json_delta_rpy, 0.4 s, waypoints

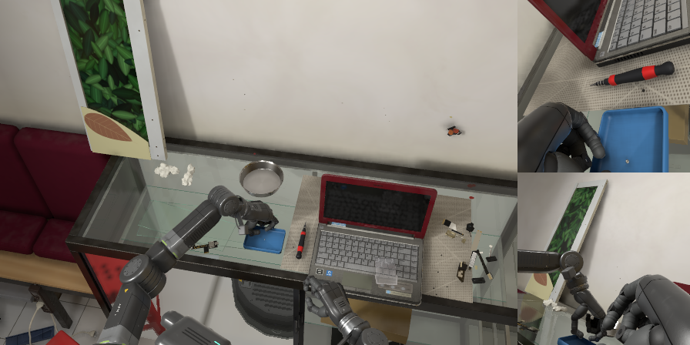R 379 -172 132, 39 72 -57, 62 26 74, 6, tips 17 32 106, 18 62 107, 7 44 75, -10 40 66, -21 39 60. L 626 1 21, 0 0 -100, -58 82 0, 5, tips 18 -32 106, 18 -62 108, 6 -43 74, -10 -40 66, -21 -39 60. Camera -336 -265 1422, 64 18 -75, 21 -98 -5

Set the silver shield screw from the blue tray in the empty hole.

{"right": {"position": {"x": 0.0, "y": -0.1, "z": -0.1}, "thumb": {"thumb_x": 0.0, "thumb_y": -0.2, "thumb_z": 0.1}, "index": {"index_x": 0.0, "index_y": 0.1, "index_z": 0.0}, "middle": {"middle_x": 0.0, "middle_y": 0.0, "middle_z": 0.1}, "ring": {"ring_x": 0.0, "ring_y": 0.0, "ring_z": 0.1}, "little": {"little_x": 0.7, "little_y": 0.0, "little_z": -0.8}}, "left": {"position": {"x": -13.5, "y": -9.6, "z": -13.2}, "thumb": {"thumb_x": -0.1, "thumb_y": -0.2, "thumb_z": 0.1}, "index": {"index_x": -0.6, "index_y": -0.5, "index_z": -0.2}, "middle": {"middle_x": -0.1, "middle_y": 0.2, "middle_z": -0.6}, "ring": {"ring_x": -0.1, "ring_y": -0.1, "ring_z": 0.5}, "little": {"little_x": 0.7, "little_y": 0.7, "little_z": -0.3}}}
